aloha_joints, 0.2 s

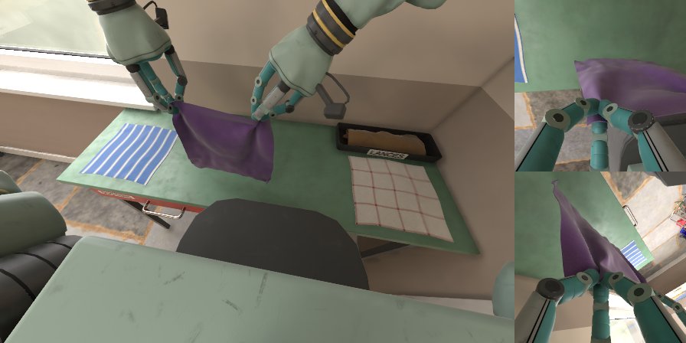R joints 118 26 -89 114 -80 69 142, 378 57 1025, 0 54 -84, -31 80 51, 0, tips 0 -10 148, 3 5 149, -6 4 148. L joints 128 55 -97 116 -94 116 -35, 376 236 1025, 0 -15 -99, 50 -85 13, 0, tips 0 4 148, 6 -4 148, -8 -6 148. Torso joints 219. Base. Head 10 56. Camera 95 13 1243, 55 10 -83, 17 -99 0
[2.237, 0.958, -1.690, 2.021, -1.641, 2.020, -0.610, 0.00, 0.000, 0.004, 0.148, 0.006, -0.004, 0.148, -0.008, -0.006, 0.148, 2.060, 0.449, -1.558, 1.990, -1.394, 1.206, 2.472, 0.00, 0.000, -0.010, 0.148, 0.003, 0.005, 0.149, -0.006, 0.004, 0.148, 0.219, 0.000, 0.000, 0.000, 0.173, 0.976]

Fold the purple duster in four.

[2.247, 0.952, -1.697, 2.018, -1.651, 2.035, -0.624, 0.36, 0.000, -0.029, 0.123, -0.032, 0.018, 0.109, 0.031, 0.018, 0.111, 2.059, 0.447, -1.559, 1.996, -1.400, 1.198, 2.480, 0.35, 0.000, 0.024, 0.124, -0.034, -0.019, 0.108, 0.031, -0.018, 0.111, 0.219, 0.000, 0.000, 0.000, 0.172, 0.976]
